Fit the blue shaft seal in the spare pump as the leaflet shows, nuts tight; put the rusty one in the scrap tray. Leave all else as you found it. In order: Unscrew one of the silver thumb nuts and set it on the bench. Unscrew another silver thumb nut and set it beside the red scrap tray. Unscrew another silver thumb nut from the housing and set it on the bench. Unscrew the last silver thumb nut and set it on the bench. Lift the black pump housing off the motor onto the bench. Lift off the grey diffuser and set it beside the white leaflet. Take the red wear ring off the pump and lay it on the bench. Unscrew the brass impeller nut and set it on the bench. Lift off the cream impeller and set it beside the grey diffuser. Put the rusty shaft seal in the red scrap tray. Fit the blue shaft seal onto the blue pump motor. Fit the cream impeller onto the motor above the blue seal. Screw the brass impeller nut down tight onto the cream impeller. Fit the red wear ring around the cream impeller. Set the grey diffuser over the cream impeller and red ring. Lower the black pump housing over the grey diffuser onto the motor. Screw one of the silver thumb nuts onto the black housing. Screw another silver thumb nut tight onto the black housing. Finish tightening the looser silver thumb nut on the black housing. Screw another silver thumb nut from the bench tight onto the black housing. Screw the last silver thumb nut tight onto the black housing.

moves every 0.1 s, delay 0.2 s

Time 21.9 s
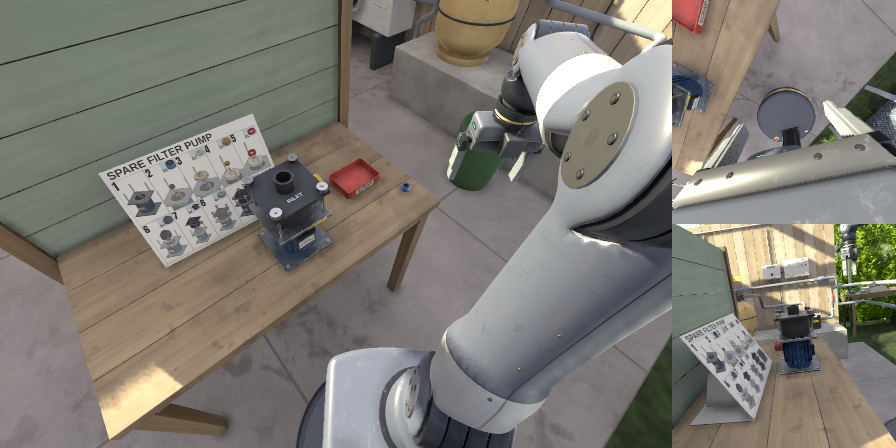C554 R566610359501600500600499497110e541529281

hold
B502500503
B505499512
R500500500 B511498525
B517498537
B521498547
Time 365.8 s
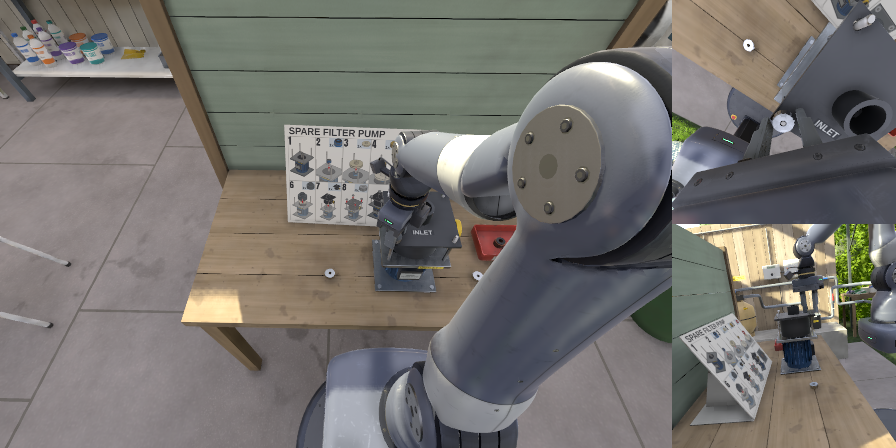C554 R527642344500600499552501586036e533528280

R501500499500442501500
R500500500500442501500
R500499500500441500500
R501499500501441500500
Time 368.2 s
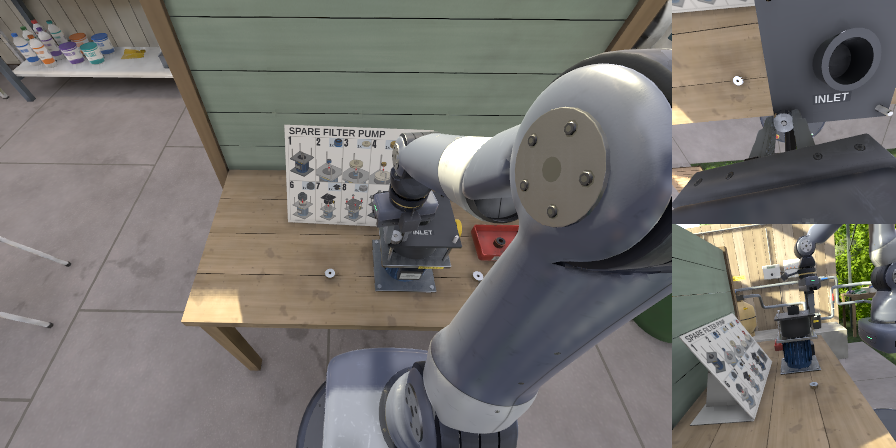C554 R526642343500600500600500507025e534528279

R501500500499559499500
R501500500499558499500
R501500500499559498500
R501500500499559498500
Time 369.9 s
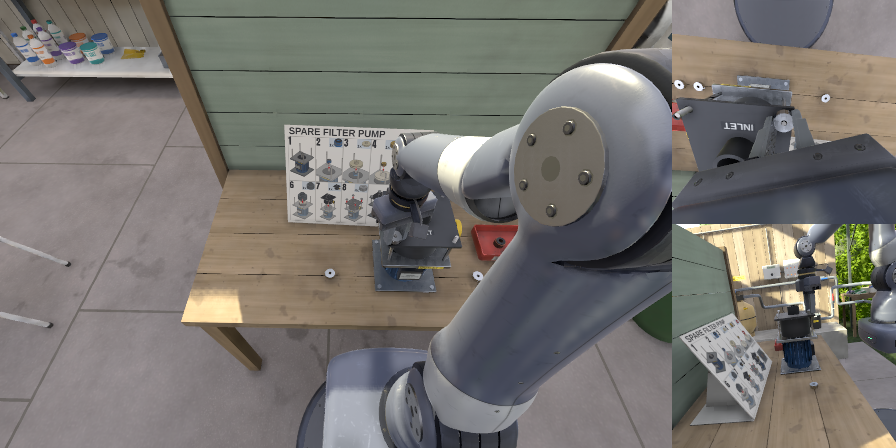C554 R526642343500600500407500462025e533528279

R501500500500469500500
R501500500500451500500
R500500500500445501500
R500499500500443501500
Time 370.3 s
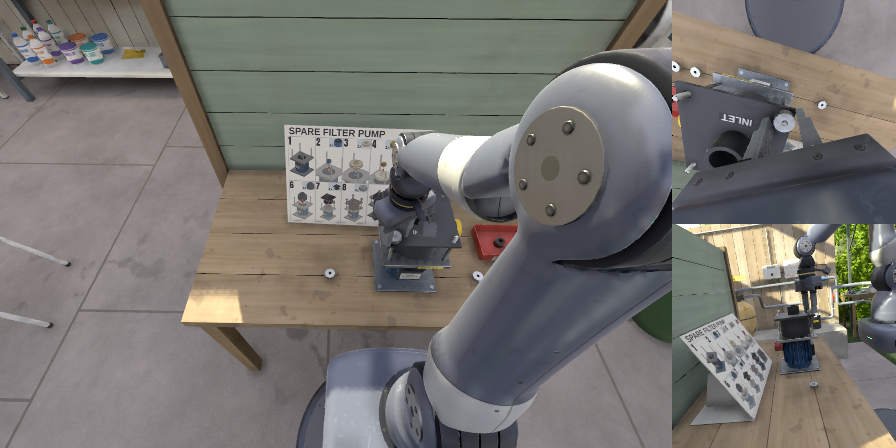C554 R527642344500600500420500440036e533528279

R501499499500443501500
R501499499500443501500
R500500500500443501500
R500500500500443500500
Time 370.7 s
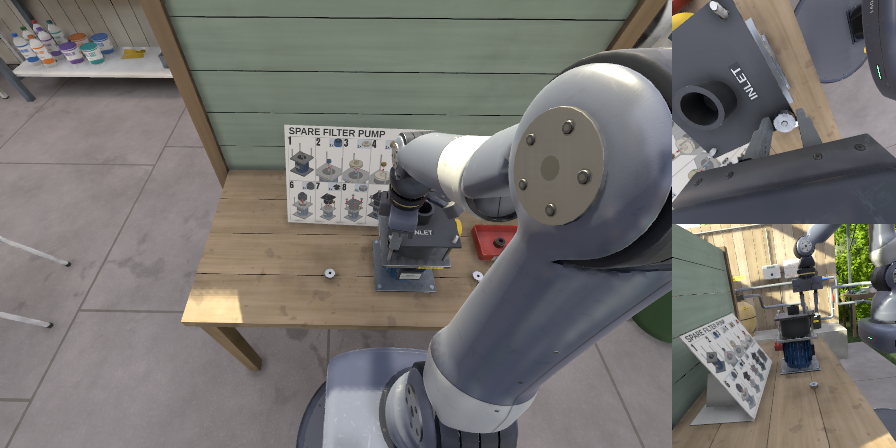C554 R527642343500600500492500400036e533528279

R500500500500444500500
R501499499500444501500
R501499499500443501500
R501500499500443501500
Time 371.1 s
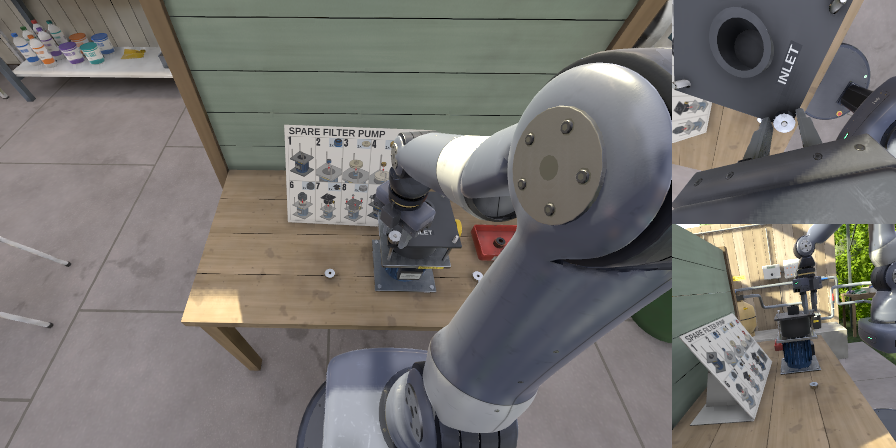C554 R526642344501600499570499429036e533528279

R500500500500443501500
R500500500500446501500
R500499500500461500500
R501499500500480500464
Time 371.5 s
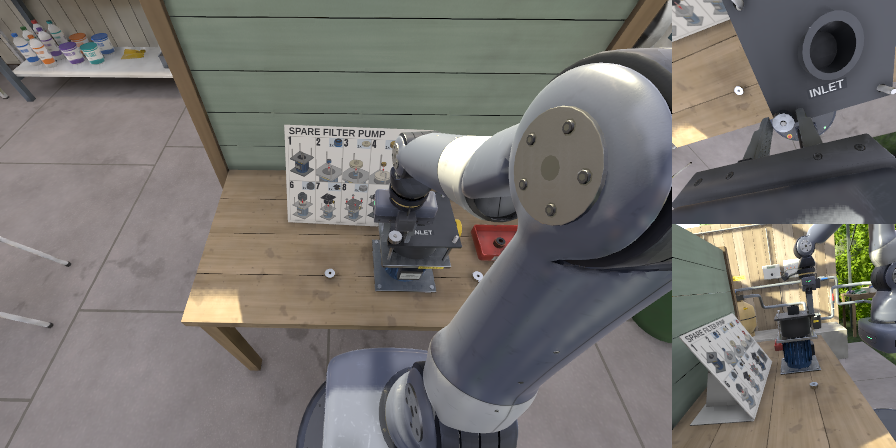C554 R527642343500600499600500507036e533528279

R501500500500497500500
R501500499500511500500
R501500500500531499500
R501500500500549499500
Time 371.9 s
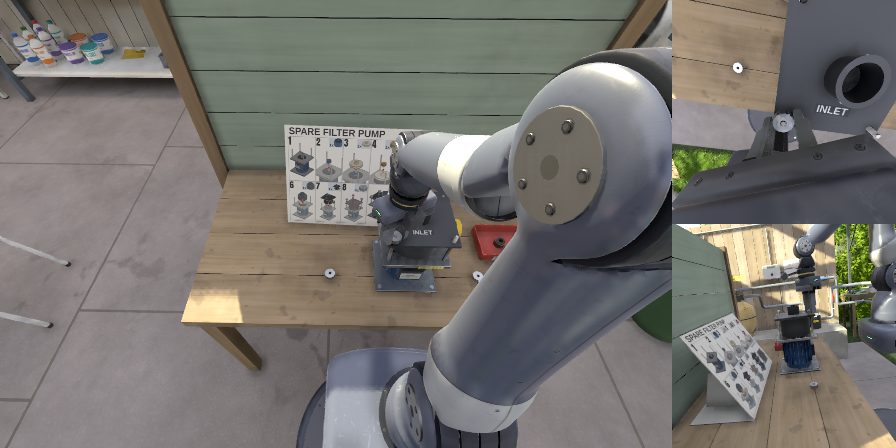C554 R526642343500600499591500542026e533528279

R501500500500555499500
R501500500500556499500
R501500500500557499500
R501500500500556498500
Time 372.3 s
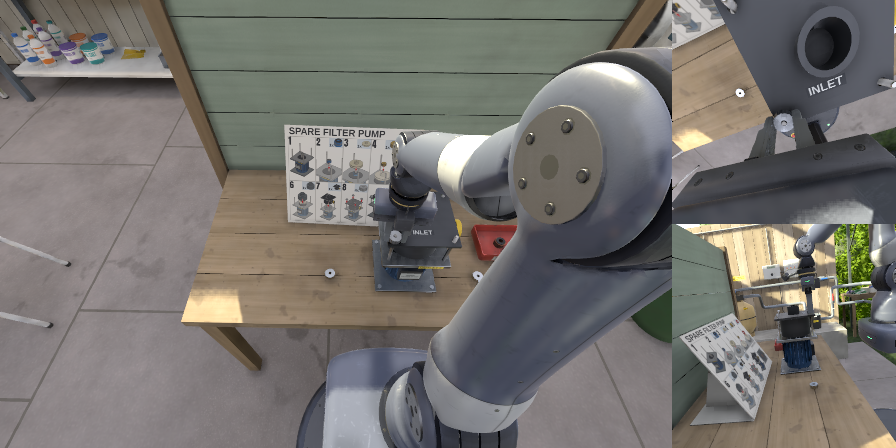C554 R526642343500600499598500480025e533528279

R501500500499557498500
R501500500499557498500
R501500500499557498500
R501500500499556499500
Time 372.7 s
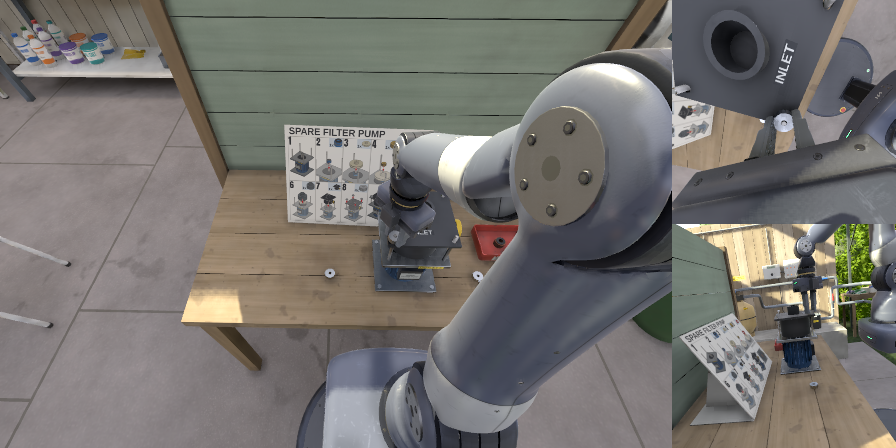C554 R526642344499600500549500413025e534528279

R501500500499556499500
R501500500499557499500
R501500500499557499500
R501500500499554499500
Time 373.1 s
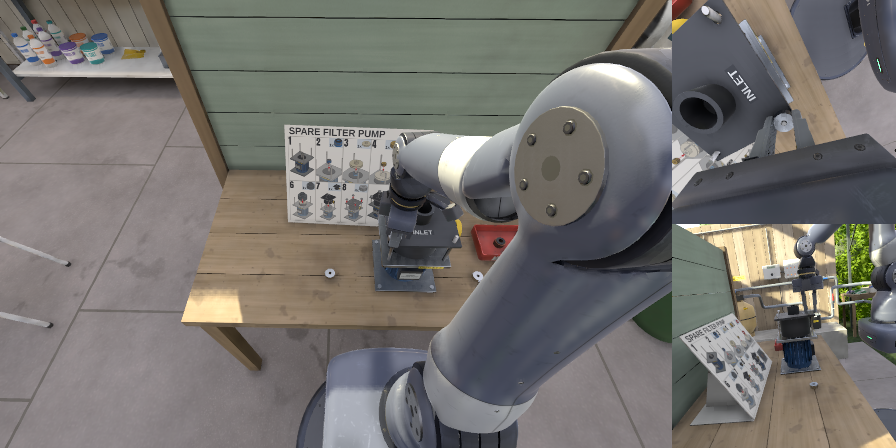C554 R526642344500600500465500406025e534528279

R501500500499538499500
R501500500499521499500
R501500500499509499500
hold
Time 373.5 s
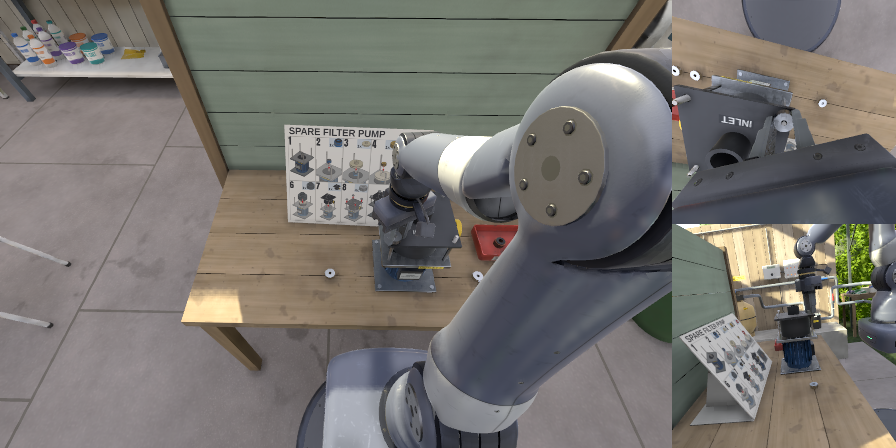C554 R526642344500600500411500455025e533528279

R501500500500501500500
R501500500500500500500
R501500500500499500519
hold
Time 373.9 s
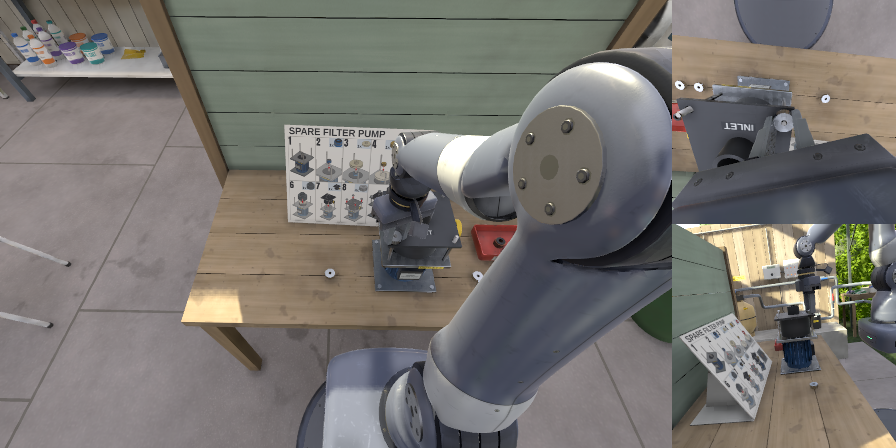C554 R526642343500600499407500463025e533528279

hold
R501500499500500500500
R500498499
R500489500
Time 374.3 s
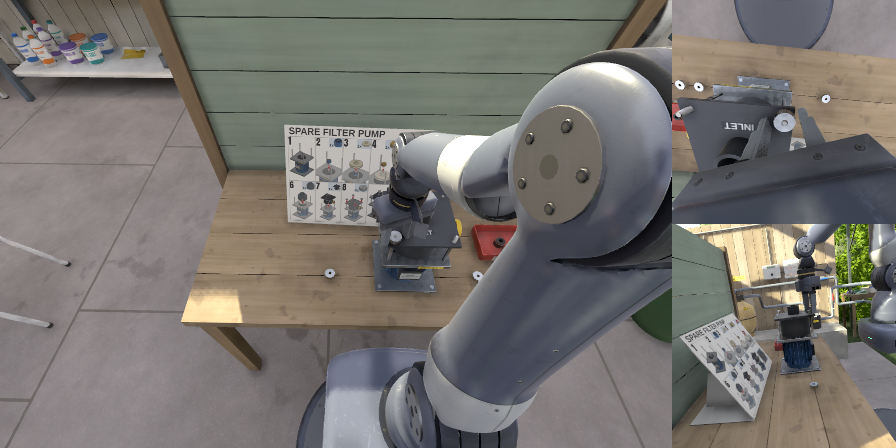C554 R527642344500600499407500462044e533528279

R502478500500497500500
R509468500500486500500
R518463501500474500500
R531471502500465501500
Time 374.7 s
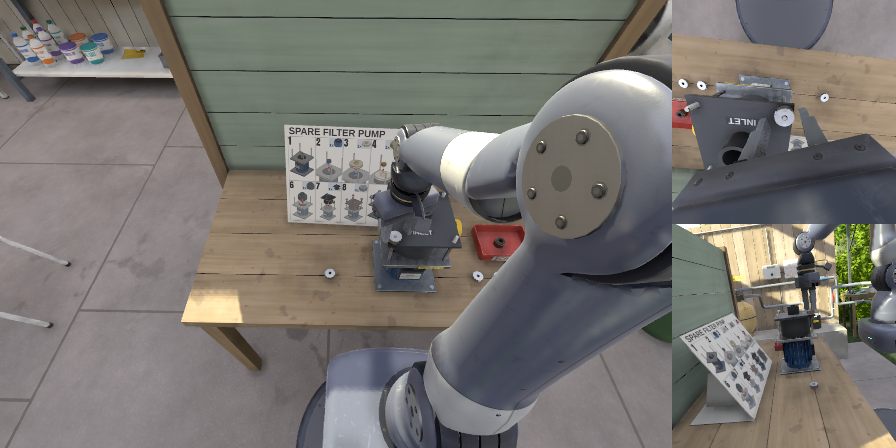C554 R527637344500600499408500461044e534528276

R542484502500461501500
R546496503500459500500
R545504503500458500500
R543510502500458500500
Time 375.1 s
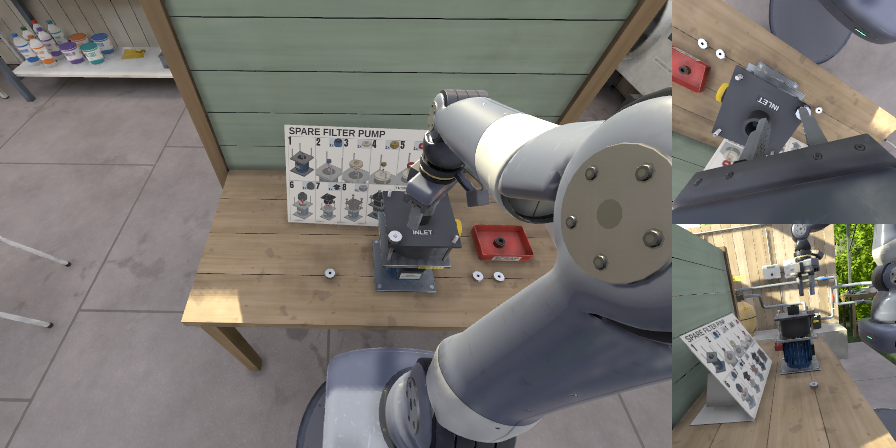C554 R540625345500600500437500422044e536527270

R540512502500458500500
R537514502500458500500
R536517502501458500500
R534518502501458500500
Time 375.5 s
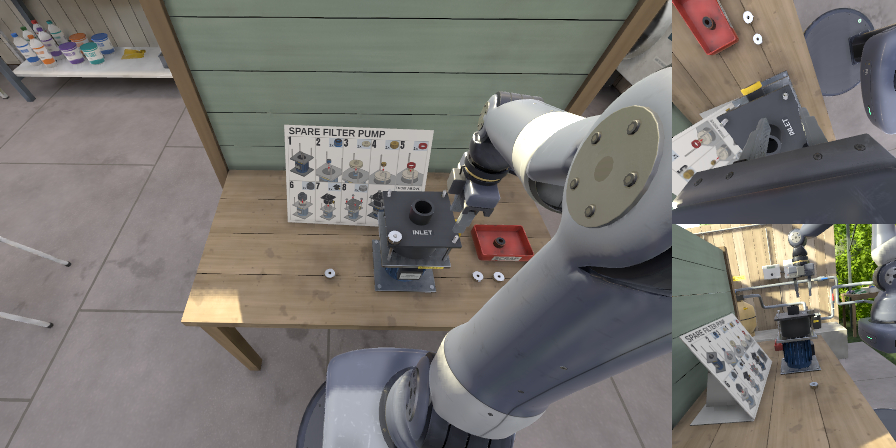C554 R558628346500600499495499400044e539528275

R534519502500457500500
R533519502500458500500
R531520501501459500500
R530522501501458500500
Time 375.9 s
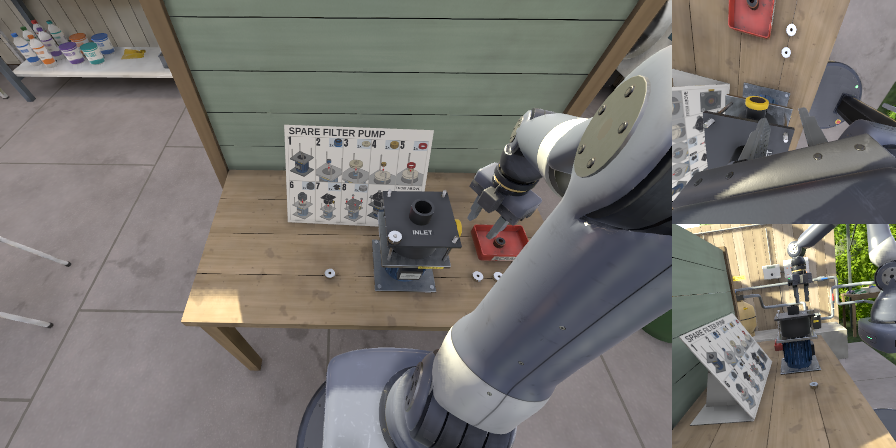C554 R574636347500600499557500418044e545530283

R529524502501458499500
R529526502501458499500
R528526501500459500500
R527529501500459500500
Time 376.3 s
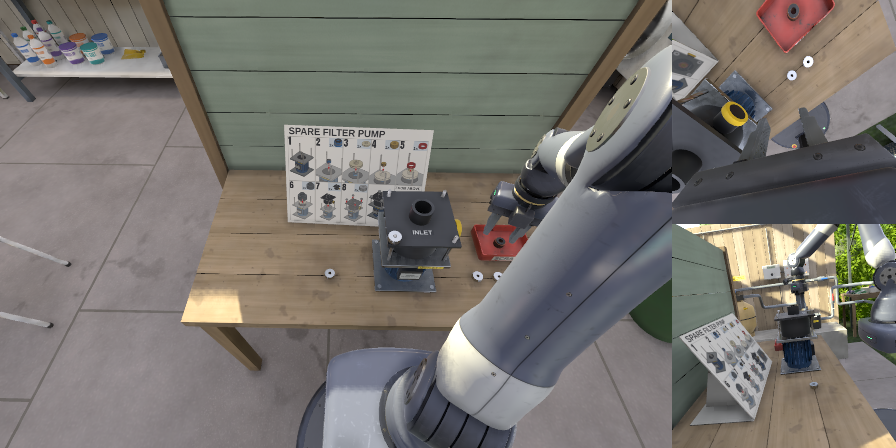C554 R588646348500600500595500468044e554534292

R527532501500458500500
R525535501501458500500
R524539501501457500500
R520544500500459499500
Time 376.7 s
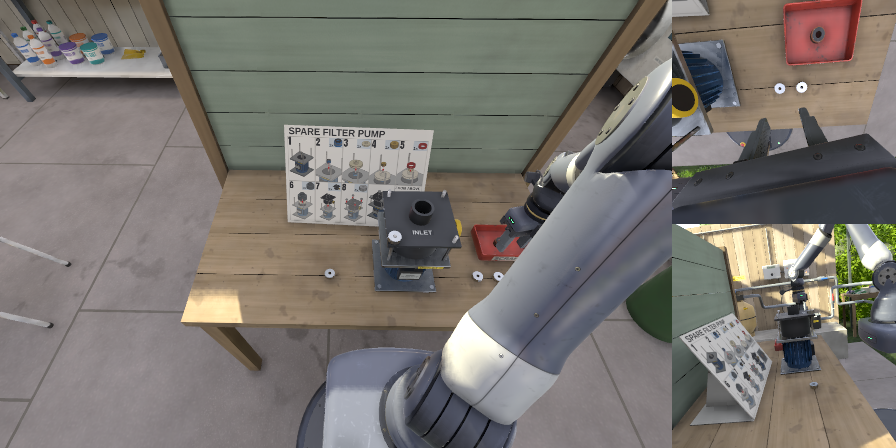C554 R600659349500600499596501529044e564541301

R517547500500462499500
R510543500501470500500
R504532500501481500500
R501516499500490500500
